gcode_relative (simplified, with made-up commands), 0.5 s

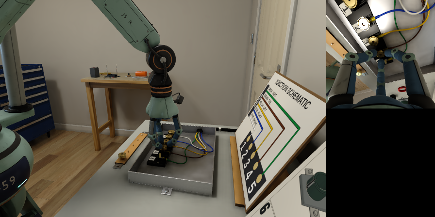R 464 201 47, 1 0 -100, 58 -82 0, 21, tips 0 -18 146, 16 10 146, -15 10 146. Base. Camera 622 -348 343, -26 91 -31, 96 26 -3

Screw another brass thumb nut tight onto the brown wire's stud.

G91 G1 X24.4 Y-4.9 Z3.9 A-2.8 B-3.5 C35.9 S23.8
M100 (thumb) 0.0 -0.9 1.0
M100 (index) 0.8 -0.2 1.0
M100 (middle) -1.9 -0.2 0.0
